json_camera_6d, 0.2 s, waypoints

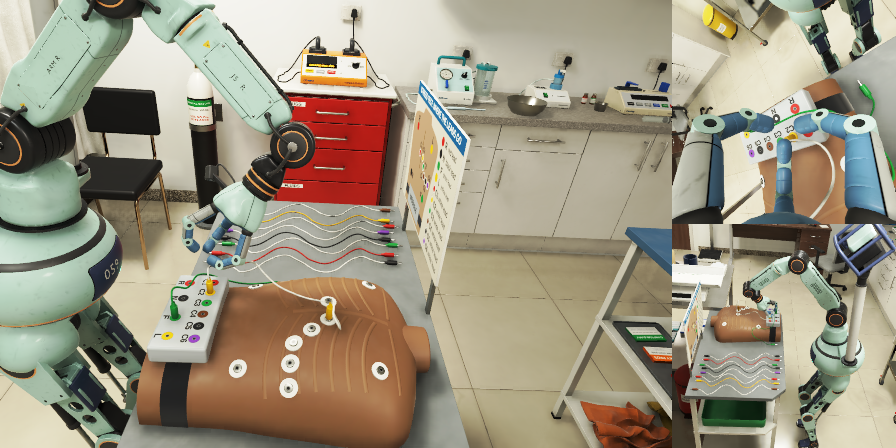R -234 54 781, -65 74 17, 63 40 67, 25, tips 0 -21 133, 17 11 132, -18 11 133. Base. Camera 631, 6 -86 -50
{"arm": {"position": [-0.234, 0.054, 0.781], "rotation": [-0.427, -0.541, 0.725, 0.626, 0.402, 0.668], "gripper": 0.025, "thumb": [0.000, -0.021, 0.133], "index": [0.017, 0.011, 0.132], "middle": [-0.018, 0.011, 0.133]}, "base": [0.000, 0.000, 0.000]}

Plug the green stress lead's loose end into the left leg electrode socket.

{"arm": {"position": [-0.233, 0.053, 0.795], "rotation": [-0.589, -0.596, 0.545, 0.508, 0.251, 0.824], "gripper": 0.025, "thumb": [0.000, -0.020, 0.133], "index": [0.018, 0.010, 0.132], "middle": [-0.019, 0.011, 0.133]}, "base": [0.000, 0.000, 0.000]}
